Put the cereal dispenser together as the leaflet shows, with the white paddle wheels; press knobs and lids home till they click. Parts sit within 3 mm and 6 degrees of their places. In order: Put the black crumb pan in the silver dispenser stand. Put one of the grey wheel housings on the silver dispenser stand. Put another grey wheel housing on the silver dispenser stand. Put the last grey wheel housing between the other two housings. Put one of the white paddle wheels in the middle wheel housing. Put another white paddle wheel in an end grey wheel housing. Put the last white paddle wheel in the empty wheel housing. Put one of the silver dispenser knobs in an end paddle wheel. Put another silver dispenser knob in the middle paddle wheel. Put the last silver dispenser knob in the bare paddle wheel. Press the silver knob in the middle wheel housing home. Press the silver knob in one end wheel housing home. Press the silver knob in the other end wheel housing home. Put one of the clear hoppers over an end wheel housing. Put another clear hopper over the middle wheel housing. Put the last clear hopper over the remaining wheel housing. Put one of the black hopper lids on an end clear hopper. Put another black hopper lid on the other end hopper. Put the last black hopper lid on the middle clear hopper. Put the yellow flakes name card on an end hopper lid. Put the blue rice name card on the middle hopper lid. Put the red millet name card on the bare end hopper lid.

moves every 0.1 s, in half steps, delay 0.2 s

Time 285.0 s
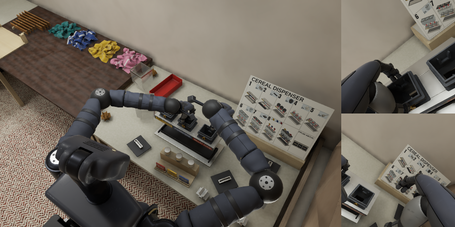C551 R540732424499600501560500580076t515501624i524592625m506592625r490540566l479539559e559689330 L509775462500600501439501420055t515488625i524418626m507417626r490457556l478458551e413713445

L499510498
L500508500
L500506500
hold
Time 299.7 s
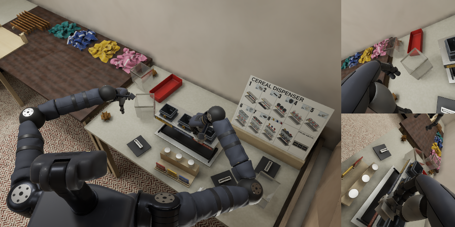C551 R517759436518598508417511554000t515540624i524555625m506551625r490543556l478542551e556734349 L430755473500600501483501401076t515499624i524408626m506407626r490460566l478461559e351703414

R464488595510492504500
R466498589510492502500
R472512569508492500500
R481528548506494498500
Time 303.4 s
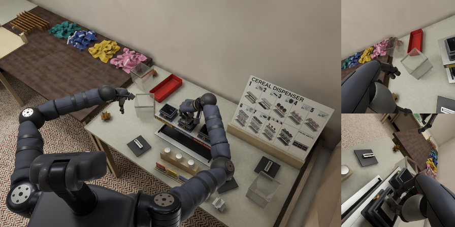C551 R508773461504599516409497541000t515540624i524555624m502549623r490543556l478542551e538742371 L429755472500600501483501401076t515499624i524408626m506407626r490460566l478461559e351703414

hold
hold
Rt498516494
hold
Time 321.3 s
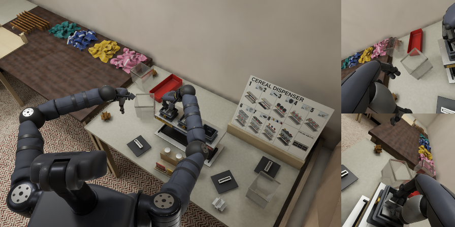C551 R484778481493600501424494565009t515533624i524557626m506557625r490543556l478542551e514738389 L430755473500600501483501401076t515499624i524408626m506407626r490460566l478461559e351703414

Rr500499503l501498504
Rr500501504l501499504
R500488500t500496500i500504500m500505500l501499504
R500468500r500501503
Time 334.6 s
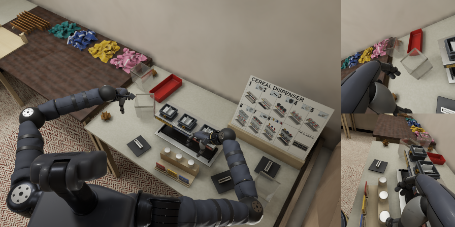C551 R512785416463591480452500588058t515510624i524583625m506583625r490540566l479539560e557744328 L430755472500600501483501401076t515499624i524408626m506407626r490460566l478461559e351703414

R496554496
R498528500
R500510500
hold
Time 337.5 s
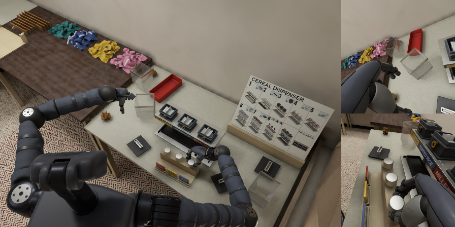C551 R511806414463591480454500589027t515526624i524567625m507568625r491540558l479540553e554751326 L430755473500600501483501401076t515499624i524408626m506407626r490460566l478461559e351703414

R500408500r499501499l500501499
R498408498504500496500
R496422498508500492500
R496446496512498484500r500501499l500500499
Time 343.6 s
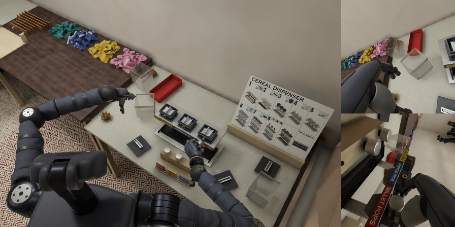C551 R522784428556540572421499561027t516526624i524567625m507568625r490542556l478542551e557746313 L430755473500600501483501401076t515499624i524408626m506407626r490460566l478461559e351703414

R506500508
hold
hold
R500498500
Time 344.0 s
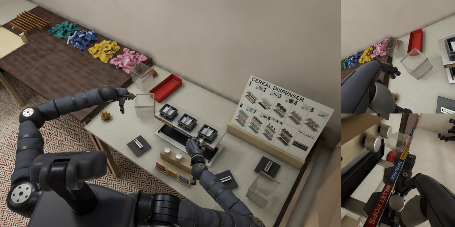C551 R523784429556540572421499561027t516526624i524567625m507568625r490542556l478542551e557746314 L430755473500600501483501401076t515499624i524408626m506407626r490460566l478461559e351703414

hold
Rt504531488i498484495m499484494
R500500500t501511498i500494499m499494499
R500500502t500499500i500501500m500501500
Rt499498500i499502500m500502500
R500500500t500498500i499503500m501503500
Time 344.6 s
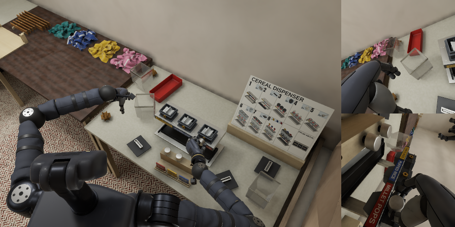C551 R523784430556540572421499561030t516524625i524568626m506569625r490542556l478542551e557746314 L430755473500600501483501401076t515499624i524408626m506407626r490460566l478461559e351703414

R498500498t500497500i500504500m500504500
R498500496t499488500i500511500m500511500r500500503l501499504
Rt499490500i500509500m500509500r500499504l500499503
Rt499494500m500505500r500498507l501498506
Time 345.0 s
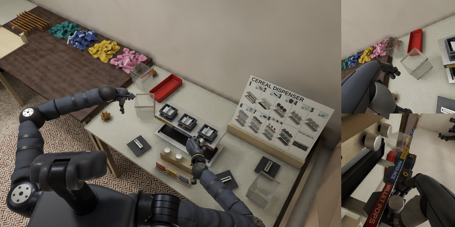C551 R523784429556540572421499561037t516521625i524572626m507573625r490542556l478542551e557746314 L430755473500600501483501401076t515499624i524408626m506407626r490460566l478461559e351703414

Rr500499504l500499503
Rr500500504l500500503
R498500498t500498500i500503500m500503500r500500502l500500502
R488500484r500500502
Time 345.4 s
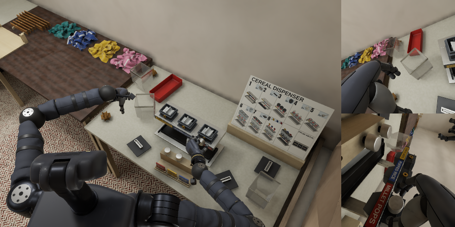C551 R523784429556540572421499561053t515513625i523580626m507580625r490541563l478540557e557746314 L430755473500600501483501401076t515499624i524408626m506407626r490460566l478461559e351703414

R475498467i500503500r500500502
R459498449498502502500l501500501
R451498441496504506500r500499501e498500480
R457498455494508516500e494506490
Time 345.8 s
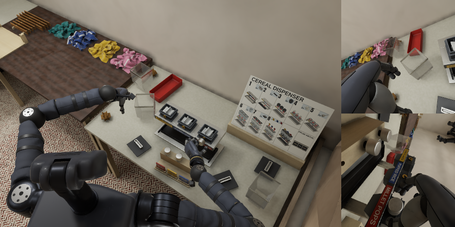C551 R519784425556541572421499561057t515511625i523583626m507583625r490541565l478539558e556746311 L430755473500600501483501401076t515499624i524408626m506407626r490460566l478461559e351703414

R467498475492514522500e494514500
R474496489489516528500e490520510
R480496498487518530500e492520514
R484494504487518530500
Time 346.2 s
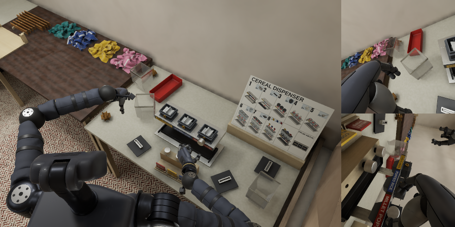C551 R510784416555554564428492568058t515511625i523583626m507583625r490540566l479539559e555748310 L430755473500600501483501401076t515499624i524408626m506407626r490460566l478461559e351703414

R486494506487518532500
R488494506487518532500
R488496508487516532500
R490496510485516532500
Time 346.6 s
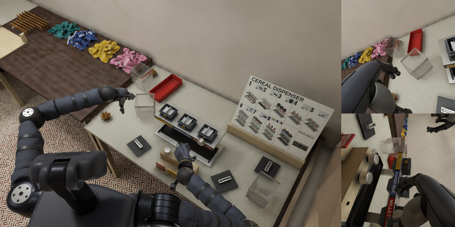C551 R507784416549569553439484578058t515511625i523583626m507583625r490540566l479539559e553752314 L430755473500600501483501401076t515499624i524408626m506407626r490460566l478461559e351703414

R492496510485516532500
R492496510487516530500
R492496510487516530500
R492496510487516532500
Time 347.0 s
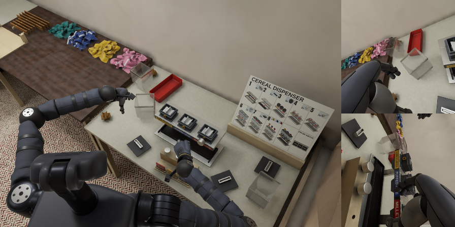C551 R504784418535586538455480587058t515511625i523583626m507583625r490540566l479539559e551755318 L430755473500600501483501401076t515499624i524408626m506407626r490460566l478461559e351703414

R492498510485516532500
R494498510485516532500
R494498510487514532500
R494498510487514534500
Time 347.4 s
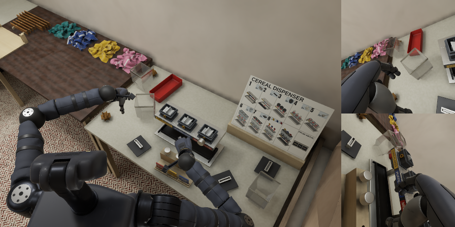C551 R502783419520594527469480593058t515511625i523583626m507583625r490540566l479539559e550758322 L430755473500600501483501401076t515499624i524408626m506407626r490460566l478461559e351703414

R494500510485514534500
R494502510485514532500
R494502510487514532500
R494504510487514532500
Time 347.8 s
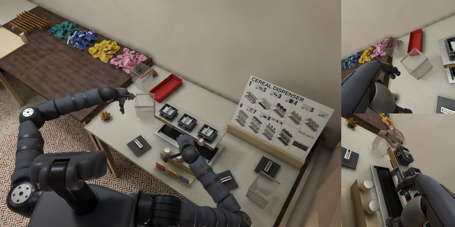C551 R500783421498599516483484597058t515511625i523583626m507583625r490540566l479539559e548759325 L430755473500600501483501401076t515499624i524408626m506407626r490460566l478461559e351703414

R494508508487514532500
R494514508487512534500
R494520508487512532500
R496534508487510526500
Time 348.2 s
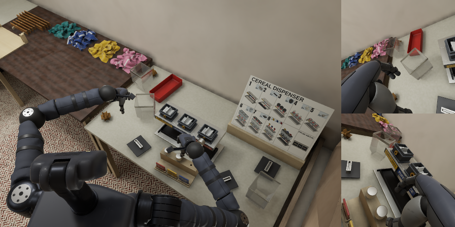C551 R497785423472596506498493600058t515511625i523583626m507583625r490540566l479539559e546762325 L430755473500600501483501401076t515499624i524408626m506407626r490460566l478461559e351703414

R496546506492508522500
R498550504496504512500
R498546500498502504500
R500528500
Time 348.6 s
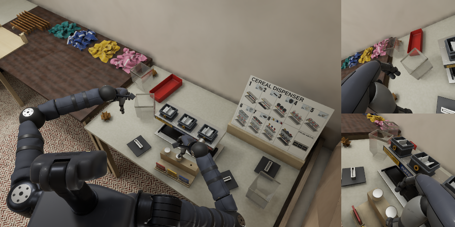C551 R496794424458591502504500600058t515511625i523583626m507583625r490540566l479539559e543766324 L430755473500600501483501401076t515499624i524408626m506407626r490460566l478461559e351703414

hold
R500502500
hold
R500502498t500504500i500496500m500496500
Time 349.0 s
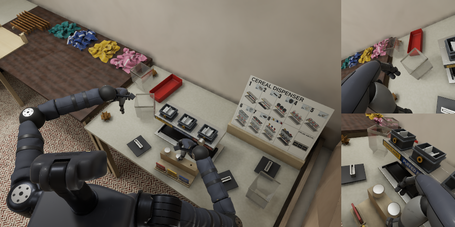C551 R496798424458591502504500600058t515511625i523583626m507583625r490540566l479539559e542767324 L430755473500600501483501401076t515499624i524408626m506407626r490460566l478461559e351703414

R500510498t500505500i500495500m500495500
R498522500m500495500
R498530500t500504500i500495500m500495500
R500532500t500504500i500495500m500495500
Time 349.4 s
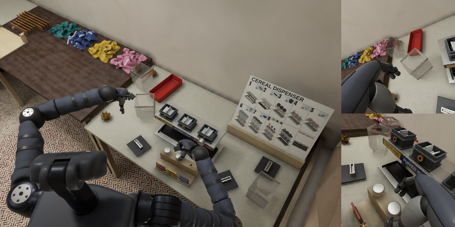C551 R496800424458591502504500600049t515515625i523579626m507579625r490540566l479539559e541767323 L430755473500600501483501401076t515499624i524408626m506407626r490460566l478461559e351703414

R500530500t500504500i500495500m500495500
R500528498t500504500i500494500m500495500
R500518498t500505500i500494500m500495500
Rt500505500i500494500m500495500
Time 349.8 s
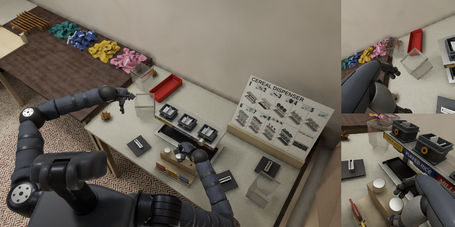C551 R496807424458591502504500600037t515520625i523571626m507572625r490540566l479539559e540769322 L430755473500600501483501401076t515499624i524408626m506407626r490460566l478461559e351703414

Rt500505500i500494500m500498500
Rt500505500i500499500m500501500
Rt501515496i499492497m499492497r500500499
Rt503530490i498485495m499484494r500500497l500500498
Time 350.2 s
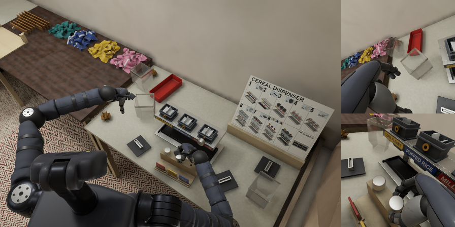C551 R496807424458591502504500600031t515524625i524569626m507571626r490540566l479539559e539769322 L430755473500600501483501401076t515499624i524408626m506407626r490460566l478461559e351703414

Rt505540482i497478492m499478491
Rr500500497l501500497
Rt505539482i497478492m499479491r500500497
Rr500500497l501501498
Rr500500497l500500498
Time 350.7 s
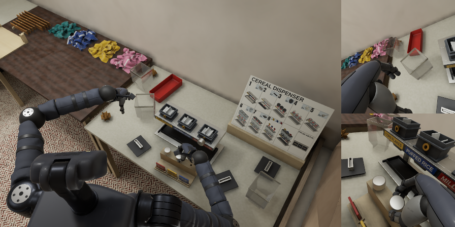C551 R496807424458591502504500600027t515526624i523567625m506569625r490540562l479540556e539769322 L430755473500600501483501401076t515499624i524408626m506407626r490460566l478461559e351703414

hold
Rr500501497l500500498
hold
R500496500
R500478500t504539483r499501499l500501498
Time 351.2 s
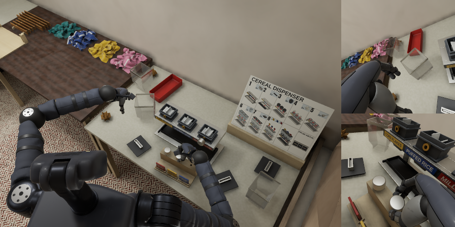C551 R496807424458591502504500600027t515526624i523567625m505569625r490541558l479540553e539769322 L430755473500600501483501401076t515499624i524408626m506407626r490460566l478461559e351703414

R500456500
R500428500
R500408500i498477492r500501499l500501499
R498406500502498496500
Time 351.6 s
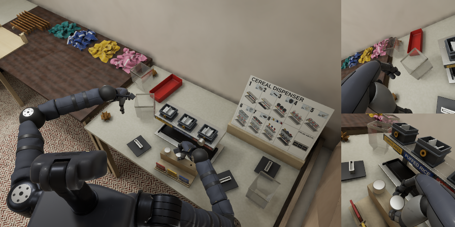C551 R496796424458591502504500600027t515526624i523567625m505569625r490541557l478541551e542767323 L430755473500600501483501401076t515499624i524408626m506407626r490460566l478461559e351703414

R494422498504496490500
R490446498508492480500
R488466498511490474500
R484482500513488470500
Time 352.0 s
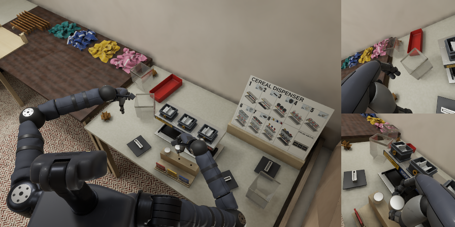C551 R495782424465594504501496600026t515526624i525566625m505569625r490542556l478542551e545762328 L430755473500600501483501401076t515499624i524408626m506407626r490460566l478461559e351703414

R482490500515486468500
R482494498515486468500
R484498496515486468500
R484502496515486466500
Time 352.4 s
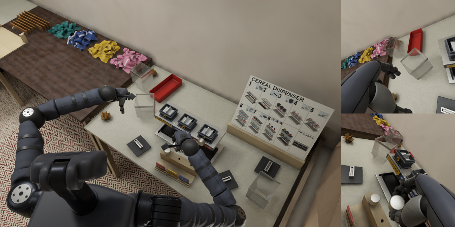C551 R492780424489599513488486598026t515526624i525566625m505569625r490542556l478542551e545762331 L430755473500600501483501401076t515499624i524408626m506407626r490460566l478461559e351703414

R484502498515486466500
R482502498515484468500
R482504498513484468500
R484504496513484468500
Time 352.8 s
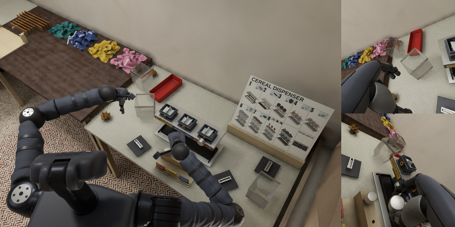C551 R489780423511596524473480594026t515526624i525566625m505569625r490542556l478542551e544763333 L430755473500600501483501401076t515499624i524408626m506407626r490460566l478461559e351703414

R484506496515484468500
R484506496515484468500
R484506498515484470500
R486506498515484470500
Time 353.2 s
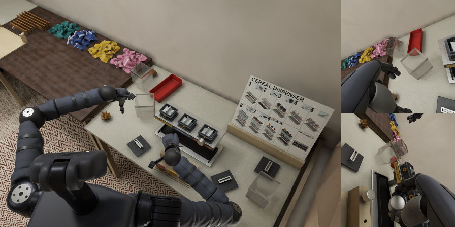C551 R487781423530588536457479588026t515526624i525566625m505569625r490542556l478542551e542764334 L430755473500600501483501401076t515499624i524408626m506407626r490460566l478461559e351703414

R486508498515484468500
R486508498515482468500
R486508498513482468500
R488508498513482470500
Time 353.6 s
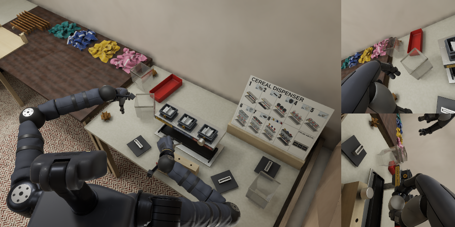C551 R484782423544575550442481579026t515526624i525566625m505569625r490542556l478542551e541766334 L430755473500600501483501401076t515499624i524408626m506407626r490460566l478461559e351703414

R490508500515482470500
R492508500515482470500
R494508502513482470500i495477491m501479491r500501499
R496510508513482470500
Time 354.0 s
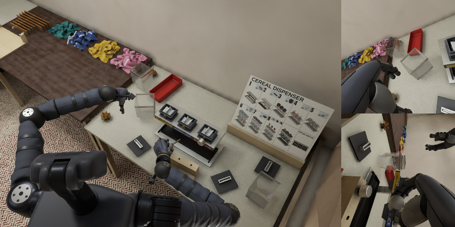C551 R483783424551560561430487570026t515526624i525566625m505569625r490542556l478542551e541766333 L430755473500600501483501401076t515499624i524408626m506407626r490460566l478461559e351703414

R502508514513482470500
R513506526511484476500
R523504537506488482500
R529502541504494490500
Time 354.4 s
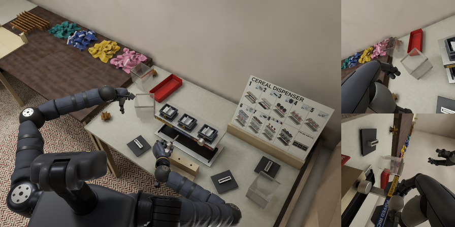C551 R484784429553542574419498559027t515526624i525566625m507569625r490543555l478542550e543764333 L430755473500600501483501401076t515499624i524408626m506407626r490460566l478461559e351703414

R527500539
R517500522
R506500506
hold
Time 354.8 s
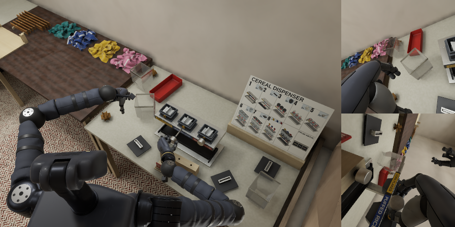C551 R489785435553540575418500558027t515526624i525566625m507569625r490543555l478542550e545761335 L430755473500600501483501401076t515499624i524408626m506407626r490460566l478461559e351703414

hold
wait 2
R498498502
R498498502500502498500
hold
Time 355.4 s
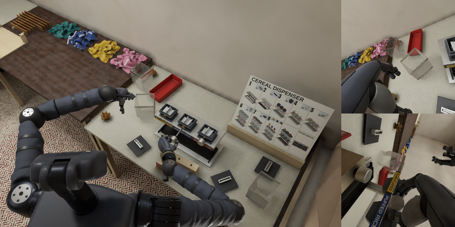C551 R489785435553540575418500558027t515526624i525566625m507569625r490543555l478542550e545761335 L430755473500600501483501401076t515499624i524408626m506407626r490460566l478461559e351703414

R500500502502504498500t505540482m498480492
hold
R500498502500504498500
R500498502
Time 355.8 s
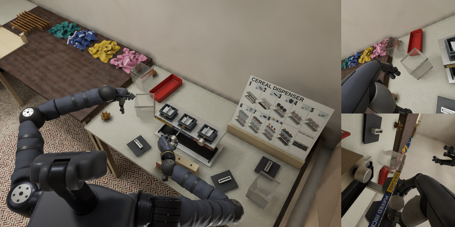C551 R489784436555539574420500560027t515526624i524566625m506569625r490543555l478542550e544762336 L430755473500600501483501401076t515499624i524408626m506407626r490460566l478461559e351703414

R500500504502502500500
R502500506502502500500
R504498506
R506498508
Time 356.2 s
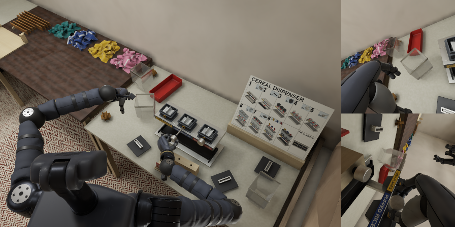C551 R489784436557538573421500561027t515526624i524566625m506569625r490543555l478542550e543763337 L430755473500600501483501401076t515499624i524408626m506407626r490460566l478461559e351703414

R506498508
R506498508
R508500508
R508500508
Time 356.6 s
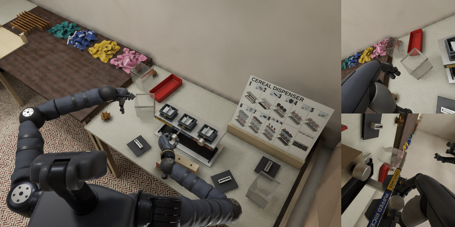C551 R490784438557538573421501561027t515526624i524566625m506569625r490543555l478542550e543763337 L430755473500600501483501401076t515499624i524408626m506407626r490460566l478461559e351703414

R506500508e504494508
R506498508e504494508
R508500508e500496504
R508500510e500496504
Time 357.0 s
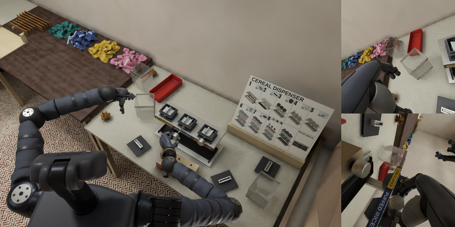C551 R491784440557538573421501561027t515526624i524566625m506569625r490543555l478542550e544762338 L430755473500600501483501401076t515499624i524408626m506407626r490460566l478461559e351704414

R506500508e500496506
R506498508
R506500508
R508500508
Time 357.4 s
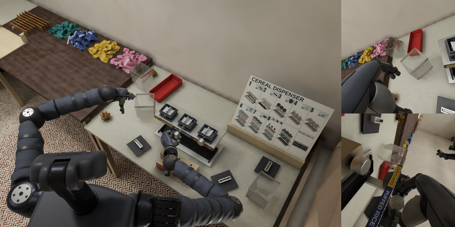C551 R493784442557538573421501561027t515526624i524566625m506569625r490543555l478542550e544761339 L430755473500600501483501401076t515499624i524408626m506407626r490460566l478461559e351703414

R508498508
R508498510
R506500510
R506500508
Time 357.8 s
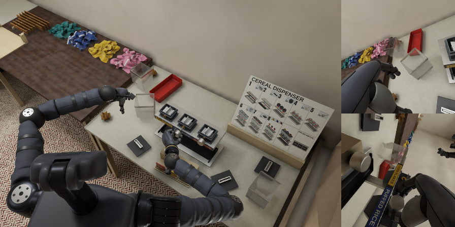C551 R495784444557538573421501561027t515526624i524566625m506569625r490543555l478542550e544760340 L430755473500600501483501401076t515499624i524408626m506407626r490460566l478461559e351703414

R506498508
R508498508
R508500508
R506500508
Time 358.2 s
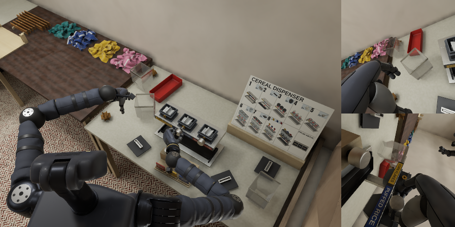C551 R496784446557538573421501561027t515526624i524566625m506569625r490543555l478542550e545760340 L430755473500600501483501401076t515499624i524408626m506407626r490460566l478461559e351703414

R506500508
R506500508
R508498508
R504498506
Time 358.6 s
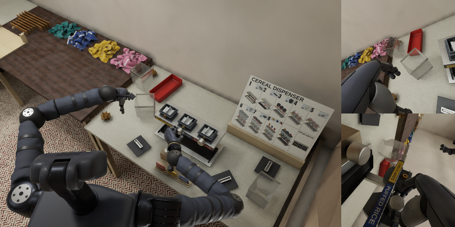C551 R498784448557538573421501561027t515526624i524566625m506569625r490543555l478542550e545759341 L430755473500600501483501401076t515499624i524408626m506407626r490460566l478461559e351703414

hold
hold
hold
hold
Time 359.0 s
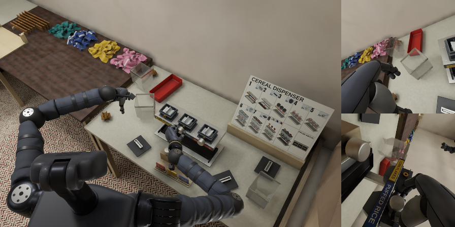C551 R498784449557538573421501561027t515526624i524566625m506569625r490543555l478542550e545759341 L430755473500600501483501401076t515499624i524408626m506407626r490460566l478461559e351703414

hold
hold
R498498500
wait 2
Rt504531488i497482494m500484494
R500500500t501511497i499494498m500494498
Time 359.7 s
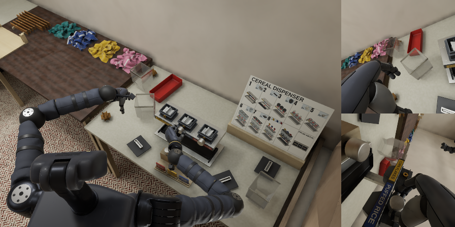C551 R498784449557538573421501561027t515526624i524566625m506569625r490543555l478542550e545759341 L430755473500600501483501401076t515499624i524408626m506407626r490460566l478461559e351703414

Rt500499500i500501500m500501500
Rt499498500i500502500m500502500
R498498498t500498500i500503500m500503500
Rt500497500i500504500m500504500
